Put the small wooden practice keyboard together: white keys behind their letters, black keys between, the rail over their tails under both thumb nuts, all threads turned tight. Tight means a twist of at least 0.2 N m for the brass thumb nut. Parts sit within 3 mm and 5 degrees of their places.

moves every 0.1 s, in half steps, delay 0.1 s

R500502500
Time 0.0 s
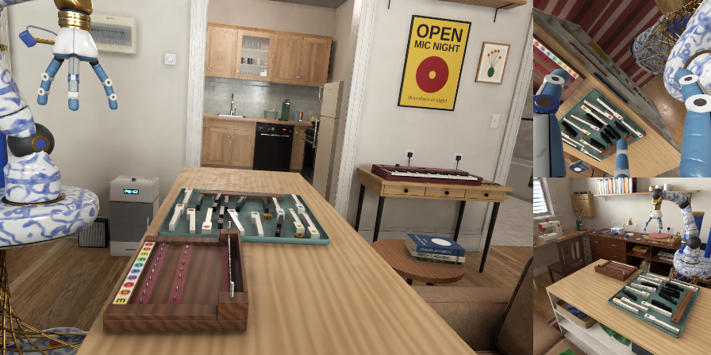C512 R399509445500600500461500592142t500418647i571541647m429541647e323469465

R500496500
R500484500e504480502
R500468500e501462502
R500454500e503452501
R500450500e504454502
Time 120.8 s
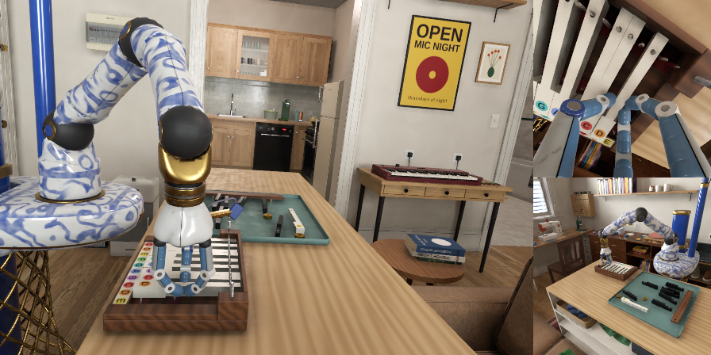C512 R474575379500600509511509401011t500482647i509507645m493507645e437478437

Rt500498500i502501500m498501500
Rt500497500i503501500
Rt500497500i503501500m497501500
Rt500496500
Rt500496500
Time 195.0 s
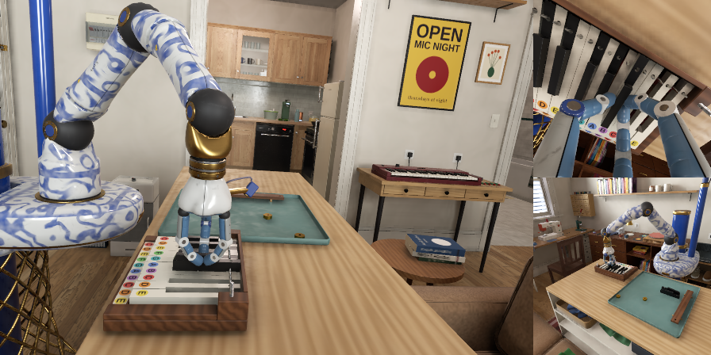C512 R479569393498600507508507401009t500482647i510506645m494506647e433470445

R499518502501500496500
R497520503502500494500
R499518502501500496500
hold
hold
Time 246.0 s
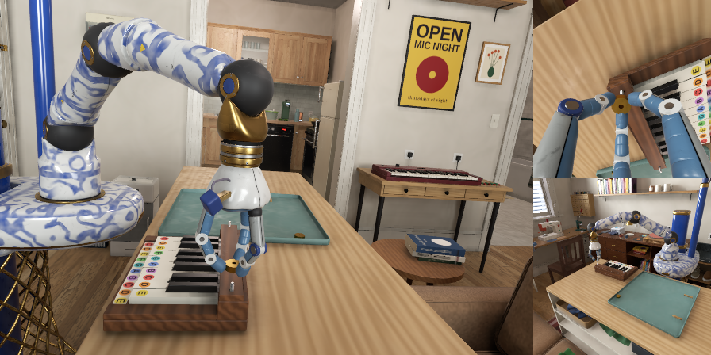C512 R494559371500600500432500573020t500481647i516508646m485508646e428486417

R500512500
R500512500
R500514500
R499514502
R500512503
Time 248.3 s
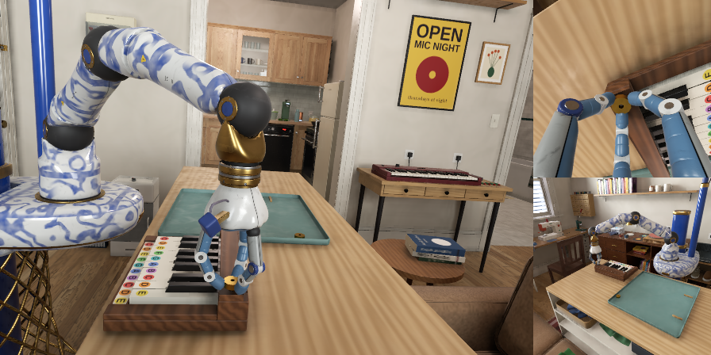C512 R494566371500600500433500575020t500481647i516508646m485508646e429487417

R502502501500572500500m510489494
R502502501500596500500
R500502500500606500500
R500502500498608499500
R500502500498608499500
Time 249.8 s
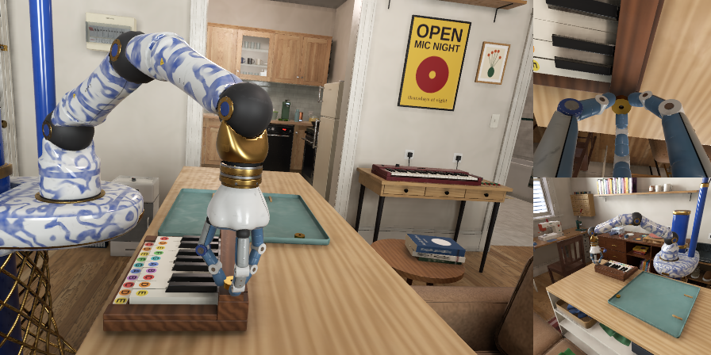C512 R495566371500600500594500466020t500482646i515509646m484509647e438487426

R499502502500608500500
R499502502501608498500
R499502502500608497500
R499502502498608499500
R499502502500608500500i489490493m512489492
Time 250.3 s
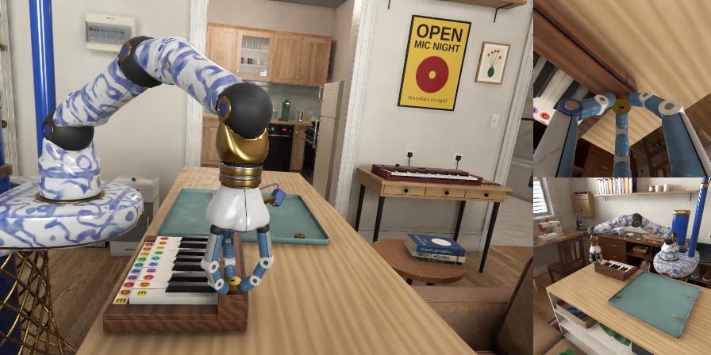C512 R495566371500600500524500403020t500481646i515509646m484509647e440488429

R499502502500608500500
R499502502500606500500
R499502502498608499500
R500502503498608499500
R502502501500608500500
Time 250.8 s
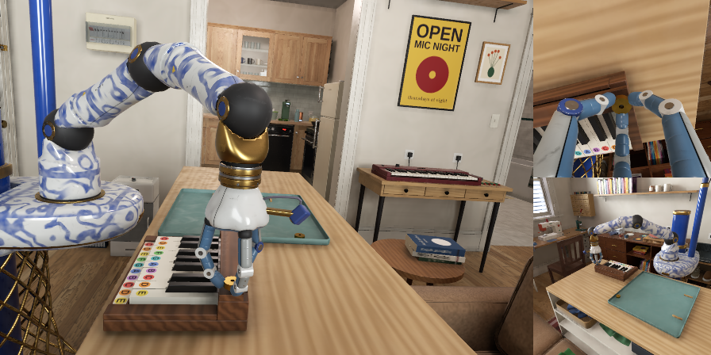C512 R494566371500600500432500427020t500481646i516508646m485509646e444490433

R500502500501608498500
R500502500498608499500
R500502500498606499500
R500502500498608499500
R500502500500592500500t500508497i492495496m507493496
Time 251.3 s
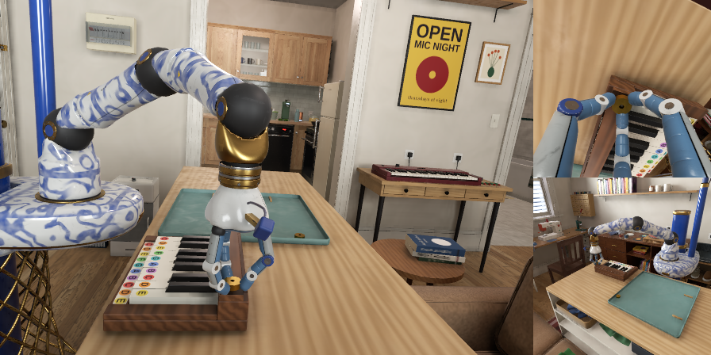C512 R494567371500600500401500517020t500481646i516508646m485509646e446492435

R500502500500552500500t500501500i499499500m501499500
R501502498500512500500t500499500i501500500m499500500
R501502498500486500500t500499500i501501500m499500500
R500504500500464500500t500498499i501501499m498500499
R500502500500430500500t500497500i502501500m498501500
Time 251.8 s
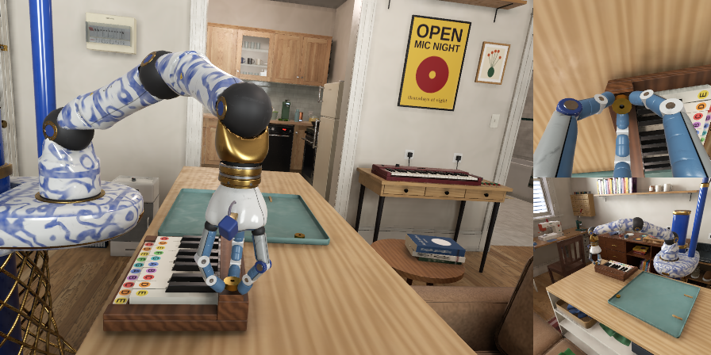C512 R494566371500600500416500554024t500480647i518509647m484510647e447493436

R500502500500404500500i502500500m498501500
R500502500500394500500t500499500
R497502500499392502500i501501500m498501500
R500502500499390502500t500499500m498501500
R500502500502390501500
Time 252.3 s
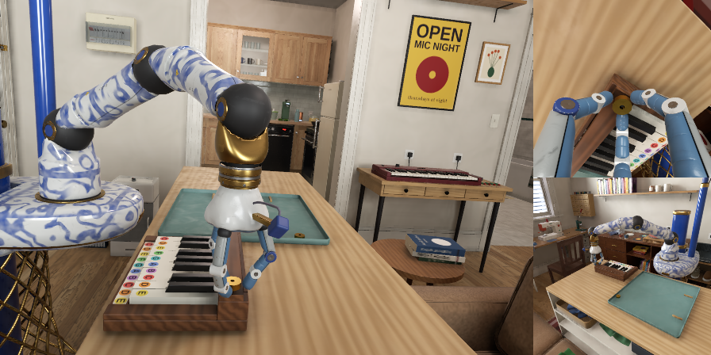C512 R494567371500600500404500473029t500477646i520510646m481511647e445491434

R500502500502392501500i501501500
R500502500502394501500
R499502502500394500500
R500502500500392500500
R500502500500390500500
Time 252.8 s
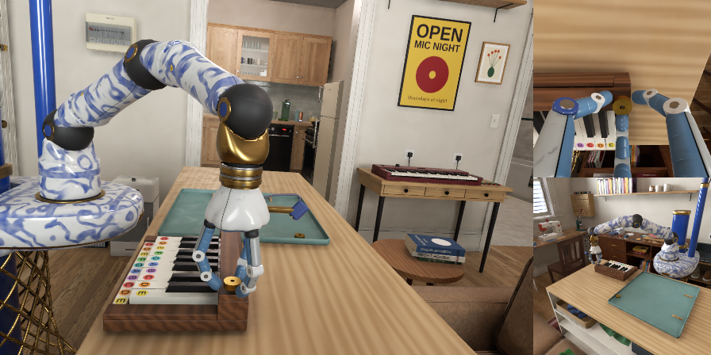C512 R494567371500600500469500405031t500476646i521512646m480512647e442489431

R500502500502392501500
R500502500502394501500
R500502500500394500500
R499502502500392500500
R499502502499392502500
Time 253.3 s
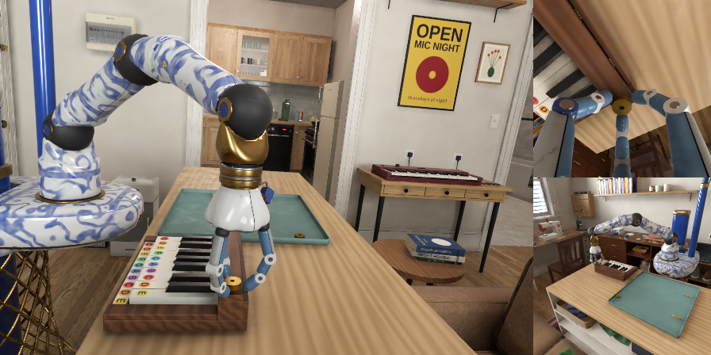C512 R495567371500600500563500422032t500476646i521512646m480512647e438487427

R500502500499392502500
R500502500502392501500
R500502500502392501500
R500502500502392501500
R500502503500392500500
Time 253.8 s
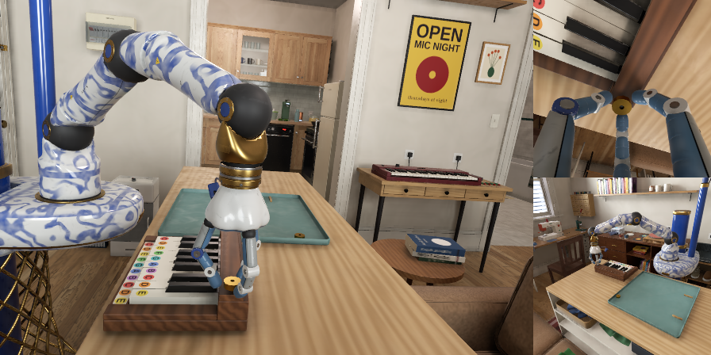C512 R494567371500600500600500510032t500476646i521512646m480512647e435487423

R500504503500394500500
R500502500500392500500
R500502500500392500500
R500502500499392502500
R500502500499392502500
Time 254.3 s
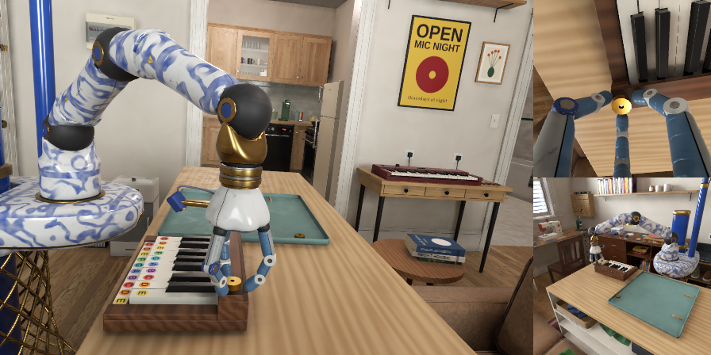C512 R494567371500600500546500589032t500476646i521512646m480512647e432487420

R502502501502392501500
R500502500502392501500i499500500m501499500
R500502500500392500500t500504499i495497498m505497498
R499502502500408500500t500500501i499500500m501499500
R499502502500448500500t500503499i496498498m504498498
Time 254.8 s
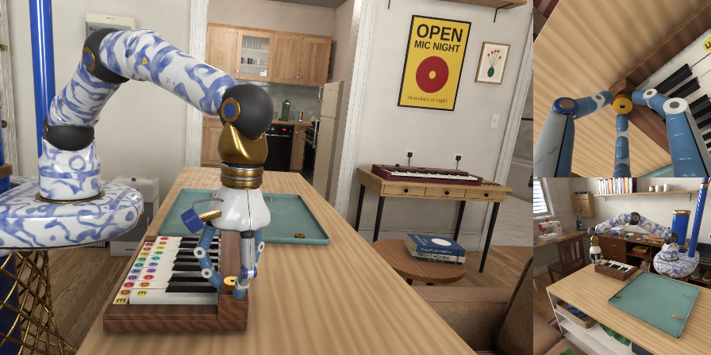C512 R494566371500600500451500587029t500477646i520511646m481511646e429488416

Rt500499501i501500501m498501501
hold
Ri501501501m498501501
R500502500t500504500i497499501m503498501
R500500497t500506500i496498500m504498500
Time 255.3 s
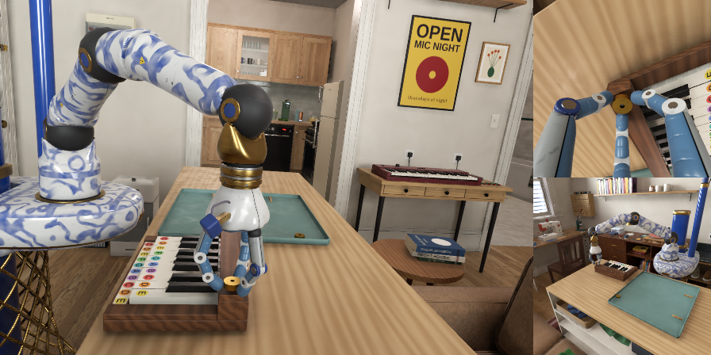C512 R494566371500600500433500574029t500477647i519511647m481511646e428488415

R498498496498502499500t500506500i495497500m504498500
R497500497498506499500t500500499i499499500m505497500
R498500499500512500500t500504498i494496497m506496497
R498502499500524500500t500509496i489493494m512493494
R498502499500544500500t500512495i486492493m514492492
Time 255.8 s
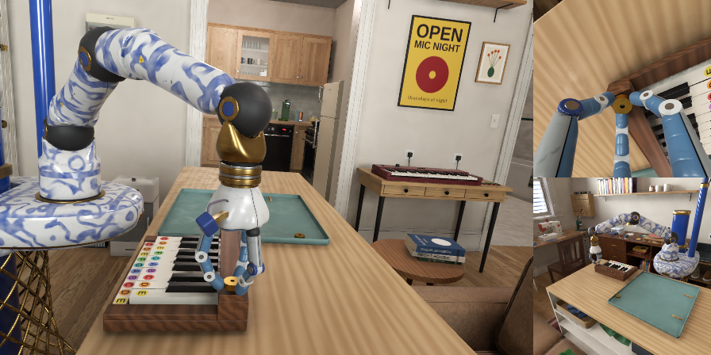C512 R494566370500600500438500578022t500481647i517510647m484509647e428488415

R498500499500574500500t500509496i489494494m511493494
R498500499500598500500t500510495i488493493m512493493
R498500499498606499500t500511495i487492493m514492492
R498500499498606499500t500512495i485491492m515491491
R497500500500606500500
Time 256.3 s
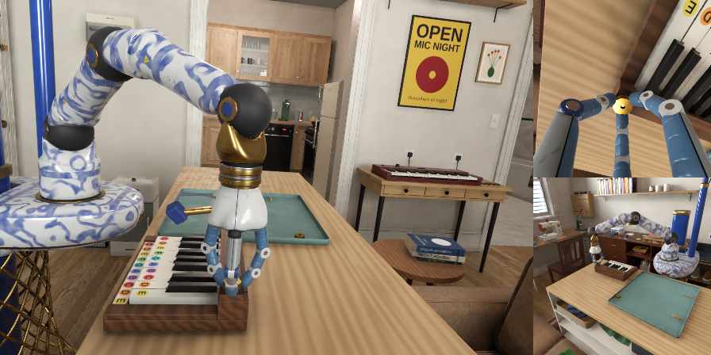C512 R494566370500600499509501600020t500482646i516510647m484509647e430487418

R497500500500608500500
R499500502500608500500m515491491
R500500500500606500500
R500500500500606500500
R497500500500606500500
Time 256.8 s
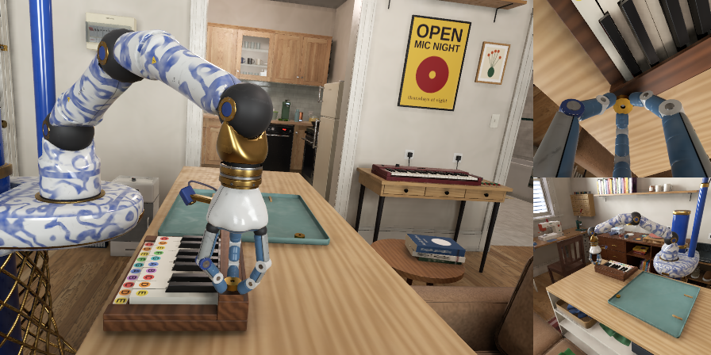C512 R494566370499600500588501548020t500482646i516510647m485509646e434487422

R497500500500608497500
R500500500498608499500
R500500500500608500500
R500500500500608500500
R498500499498606499500
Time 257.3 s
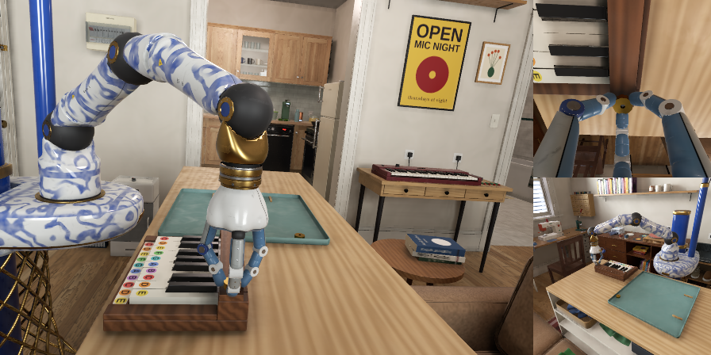C512 R494566370499600501589501454020t500482647i517509647m485509646e437488425

R498500499498606499500
R498500499498608499500
R498500499498606499500
R500500497498606499500
R498500499498608499500
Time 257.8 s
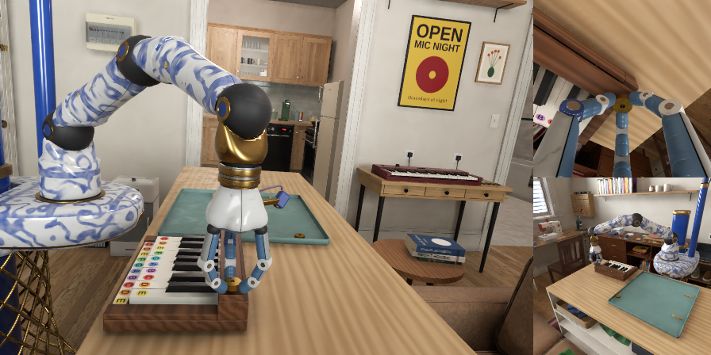C512 R494566371500600500521500402020t500482647i517509647m485508646e440488428

R498500499498608499500
R498500499500606500500
R498500499500606500500
R500500497498608499500
R498500499498608499500
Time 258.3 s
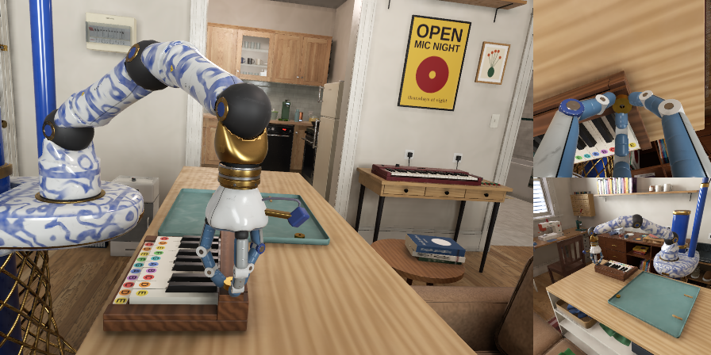C512 R494567371500600501431501428020t500482647i516509647m485508646e442489431

R497500497500606500500
R497500497500606500500
R497500497499608502500
R498500499499608502500
R498500499500590500500t500508497i491495496m509496496
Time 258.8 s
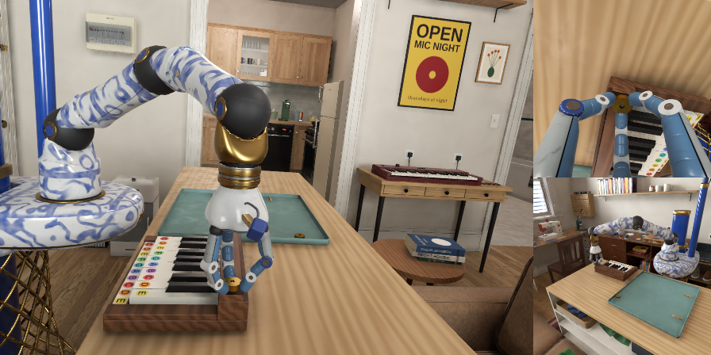C512 R494567371500600500404500527020t500482647i515509647m484508646e445491434

R497500500498550499500t500501499i499499499m502499499
R496500499500512500500t500499500i501500500m499500500
R497500500499486502500t500498500i501500500
R498502499499464502500t500498500i502501500m499501500
R499504502502430501500t500498500m499501500
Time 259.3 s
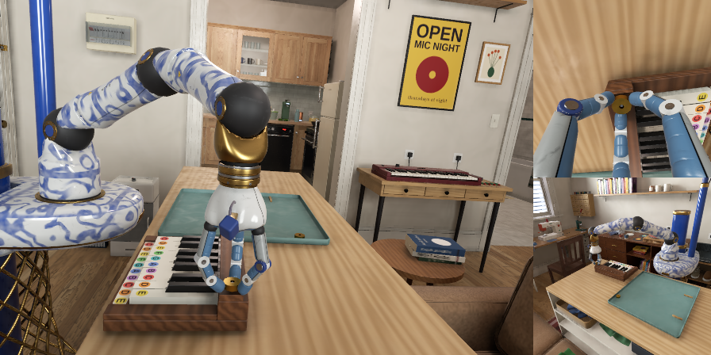C512 R494566371500600499413501549025t500479647i517510647m481508647e446492436

R500504500502404501500t500497500i504502500m498503499
R500502500500392500500
R502502501500392500500
R499502502500392500500m499501500
R500502500502392501500
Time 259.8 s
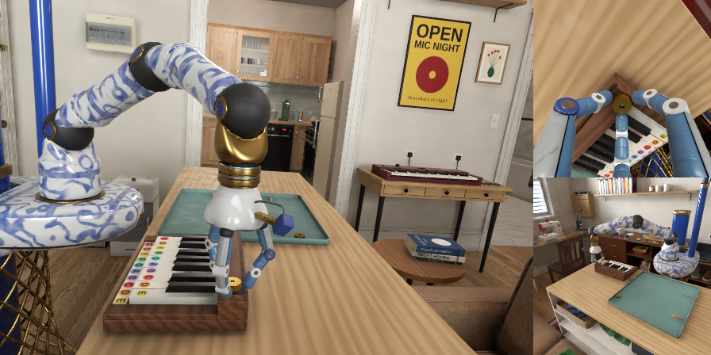C512 R494567371500600500407500463032t500476647i521512647m479511646e444490433

R500502500502392501500
R500502500500392500500
R500502500500392500500t500500499
R499502502500394500500
R500502500500392500500
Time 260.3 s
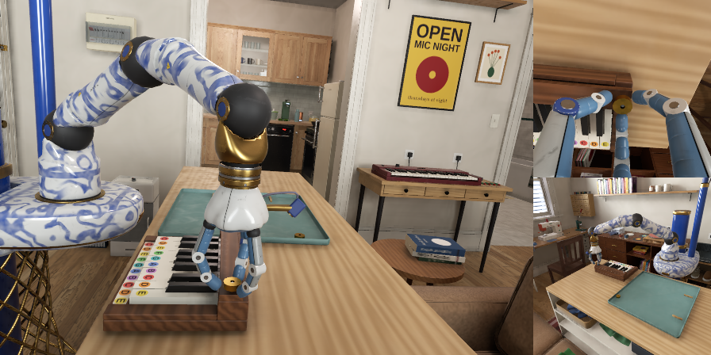C512 R494567371500600500479500402032t500476647i521512647m479511646e441488430

R500502500500392500500
R500502500499394502500
R500502500500392503500
R499502502502392501500
R500502500502392501500
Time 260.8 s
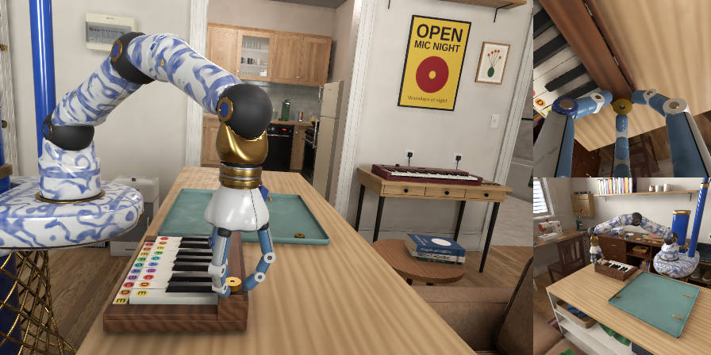C512 R494567371500600500571500429032t500476646i521512647m479511646e438487426

R500502500500392500500
R502502501500392500500
R500502503502392501500
R499502502502392501500
R500502500500392500500
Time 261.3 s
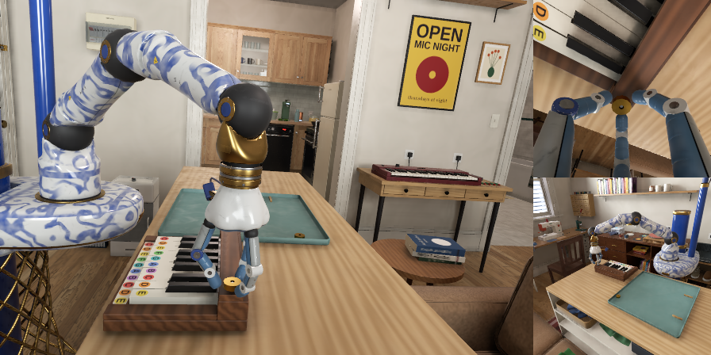C512 R494566371500600500598500519032t500476646i521512647m479511646e434487423

R500502500500392500500
R500502500499394502500
R500504500499394502500
R500502500500392500500
R499502502500392500500
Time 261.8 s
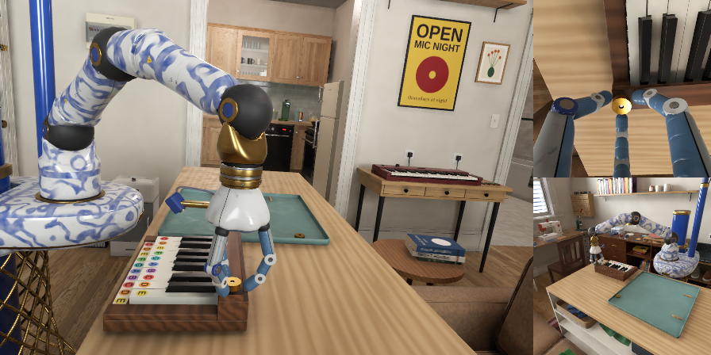C512 R494567371500600499538501593032t500476646i521512647m479511646e431487419

R500502500500392500500
R502502501500392500500i498499499
R500502500499392502500t500503499i494497498m505498499
R500502500499406502500t500499500i499499499m500501500
R500502500500448500500t500503499i496497498m504498498
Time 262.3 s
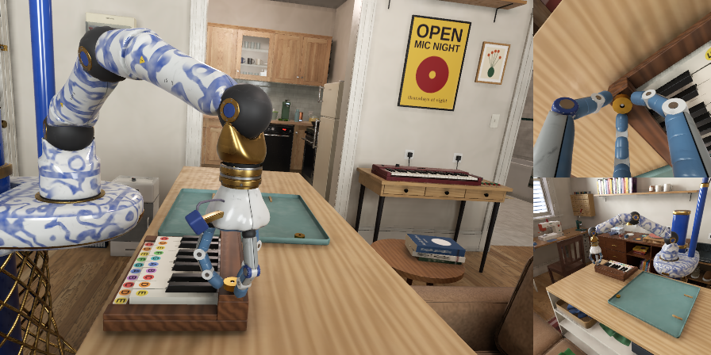C512 R494567371500600499444501583028t500477646i518511646m481511646e428487415

R500502500t500506498i492495496m507496497
Rt500509497i489493495m510494496
Rt500505498i492495496m506496497
Ri493495497m504498499
R498500499t500505498i492495496m505497498
R500498497502502501500i491495496
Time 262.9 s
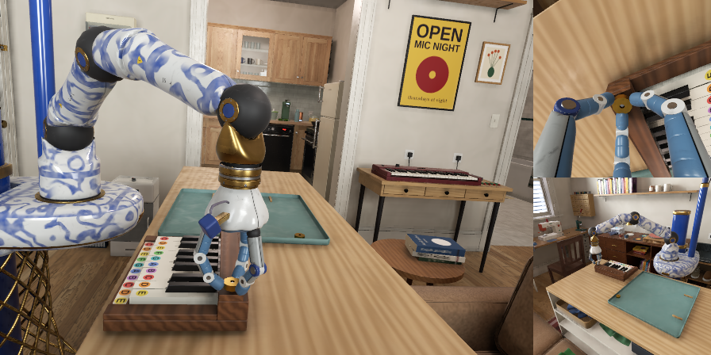C512 R494567371500600500433501574022t500480645i517510645m485509644e427488415

R500500497502506501500
R498500499500512500500i491494496m507496497
R498500499500524500500t500506498i489493495m508495496
R500500500500544500500t500507497i488492494m510494495
R500500500500574500500t500508497m510493494
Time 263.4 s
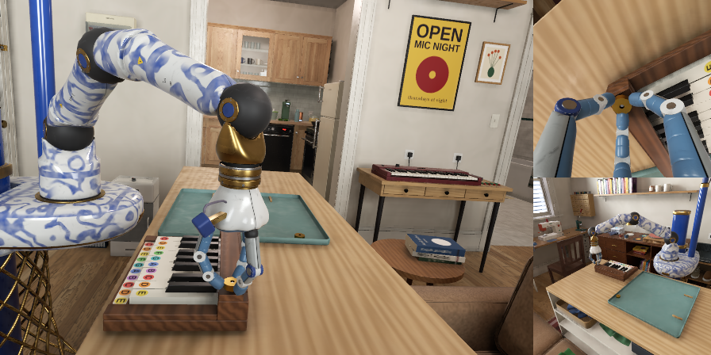C512 R494566370500600501443500582021t500481645i516510646m485510645e428488415

R500500500500598500500t500507497i487493493
R498500499500606500500
R498500499498606499500
R498500499498608499500
R498500499500608500500
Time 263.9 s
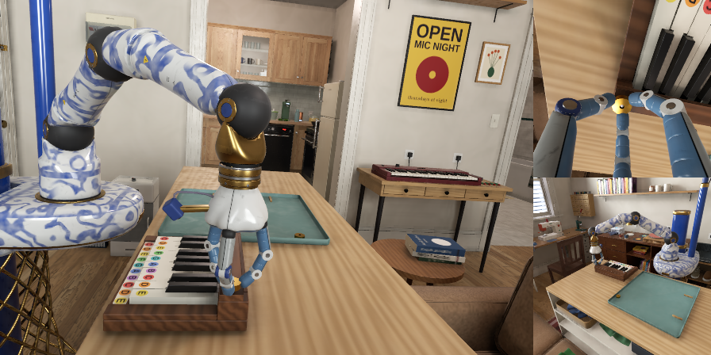C512 R494566371500600500519500598021t500481645i516509645m485510645e430487418

R498500499500608500500
R498500499500606500500
R498500499500606500500
R498500499500606500500i487494493m510492494
R496500499500606500500
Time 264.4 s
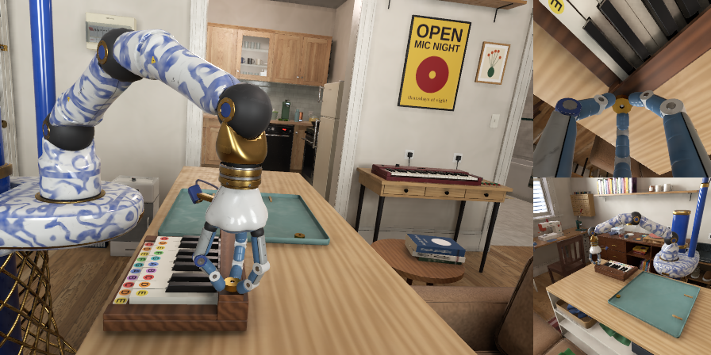C512 R494567371500600500596500530021t500481645i516509645m485510645e433487422

R496500499498606499500
R497500500498608499500
R497500500501606498500
R497500500501608498500
R497500500500608500500
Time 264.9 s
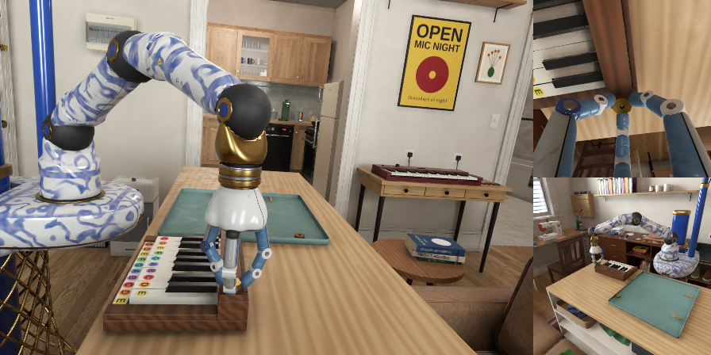C512 R494567370500600500578500438021t500481645i516510645m485510645e436487425

R497500500500606500500
R497500500500606500500i486495493
R497500500498606499500
R497500500498606499500
R497500500500608500500
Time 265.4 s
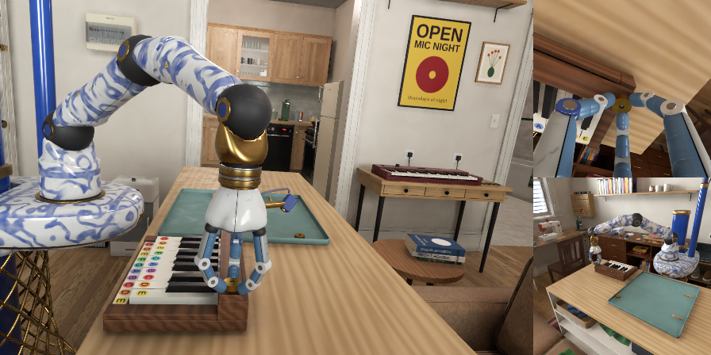C512 R494567371500600500492500400021t500481645i516510645m485509644e440488429

R498500499500608500500
R498500499500606500500
R497500500498608499500
R497500500498608499500
R500500500500606500500i488495494
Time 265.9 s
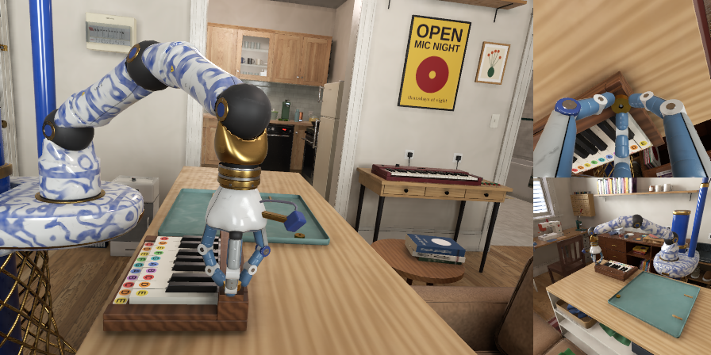C512 R494567371500600500413500451021t500480645i514510645m485509644e443490432

R500500500500606500500i491493495
R500500500500608500500
R500500500498606499500
R500500497498590499500t500505498i495496497m506495497
R500500497500550500500t500501500i499499500m501499500
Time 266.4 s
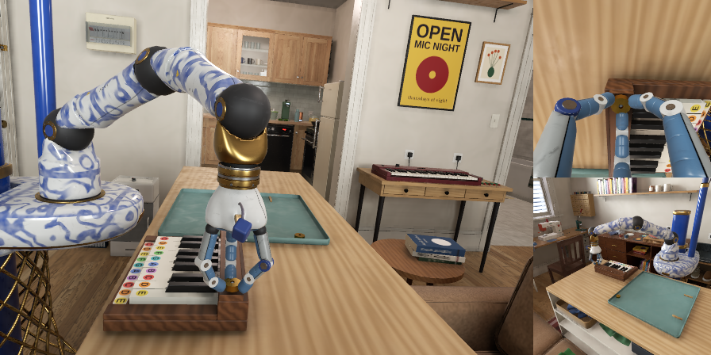C512 R494567371500600500410500544021t500480645i514511645m485509645e446492434

R498502499500512500500t500499500i500501500m499500500
R500502500500486500500t500498500i501501500
R500502500499462502500
R500504500500430503500
R499502502502404501500t500501500
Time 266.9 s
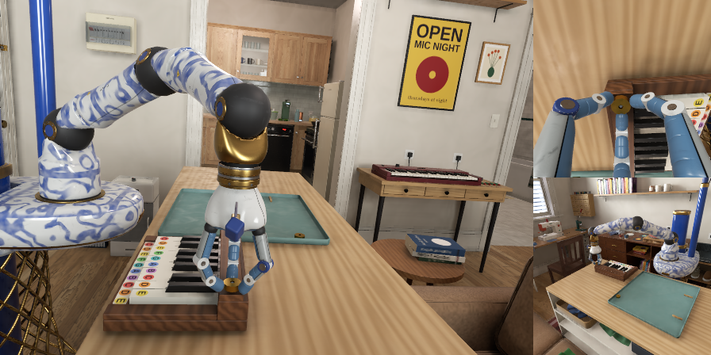C512 R494567371500600500408500539025t500478645i515512645m482510645e446492435

R500502500500394500500
R498502499500392500500m502500499
R499502502502392501500
R499502502502392501500
R500502500500392500500
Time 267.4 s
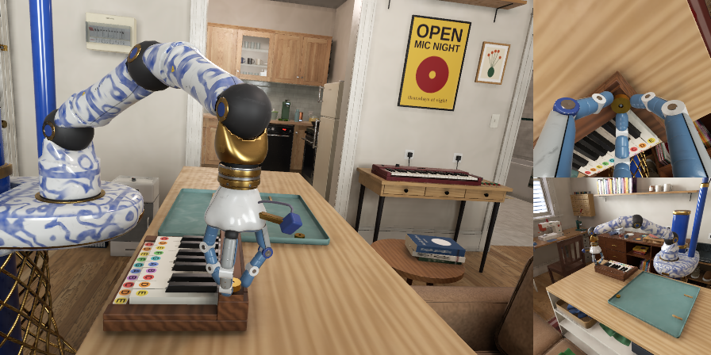C512 R494567371499600500416500446025t500478646i515512645m483509645e443490432

R500502500500392500500m500500501
R500502500500392500500i499499499m499500500
R500502500502392501500t500501499m499500500
R499502502502392501500m500500499
R500502503500392500500i499498500
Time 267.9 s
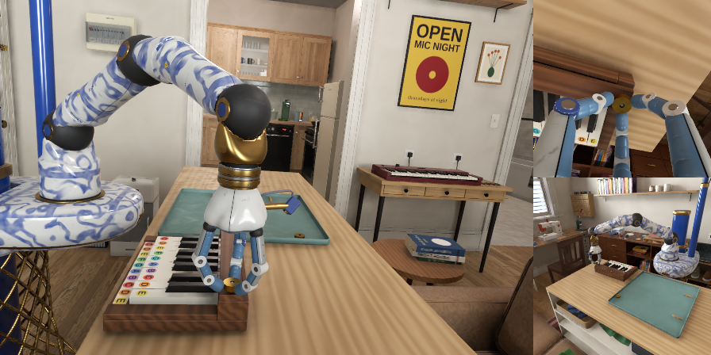C512 R494567370500600500499500400025t500479645i515513645m483509645e440488429

R500502503500392500500i499497500
R499502502500392500500
R500502500502392501500i498496499
R500502500500392503500m501500500
R500502500499392502500i498497498
